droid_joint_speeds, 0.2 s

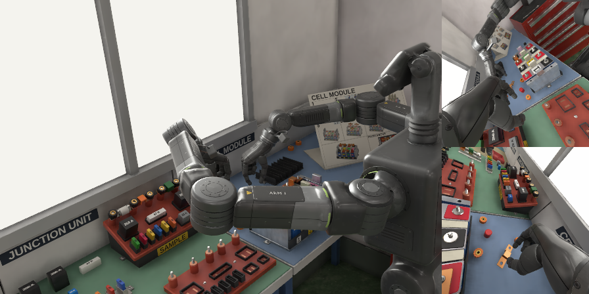R joints 91 24 -92 76 97 -51 -5, 565 -4 944, -8 5 -100, 56 83 0, 12, tips 15 27 124, 15 66 126, 6 43 74, -10 41 66, -21 39 60. L joints 104 53 -92 83 128 -79 -60, 488 233 1055, 0 0 -100, -1 100 0, 24, tips 15 -19 124, 15 -74 126, 6 -43 74, -10 -40 66, -22 -39 59. Torso joints 284. Base. Camera -412 1020 1724, 68 -61 -41, -69 -72 -8

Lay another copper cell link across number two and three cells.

[-0.04, -0.15, -0.25, -0.01, -0.62, 0.31, 0.64, 0.87, 0.000, 0.000, 0.000, 0.000, 0.000, 0.000, 0.000, 0.000, 0.000, 0.000, 0.000, 0.000, 0.000, 0.000, 0.000, 0.00, 0.00, 0.00, 0.00, 0.00, 0.00, 0.00, 0.74, 0.000, 0.000, 0.000, 0.000, 0.000, 0.000, 0.000, 0.000, 0.000, 0.000, 0.000, 0.000, 0.000, 0.000, 0.000, 0.000, 0.000, 0.000, 0.00]
